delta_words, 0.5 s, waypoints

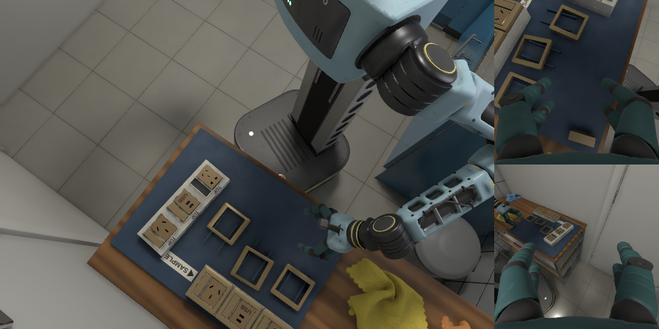R -239 578 606, -8 49 -87, -100 -5 7, 112, tips 19 -66 131, 19 66 131, -19 66 131, -19 -66 131. L 169 894 83, -56 82 12, 24 2 97, 69, tips 19 43 131, 19 -43 131, -19 -43 131, -19 43 131. Base. Camera 987, 2 96 27, 100 -2 0

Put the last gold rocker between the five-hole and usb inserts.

R right 0 L right 73 down 7 near 5 tipaway 6 cw 14 tipleft 13 open 1t500500500i500500500m500500500r500500500 B500500500
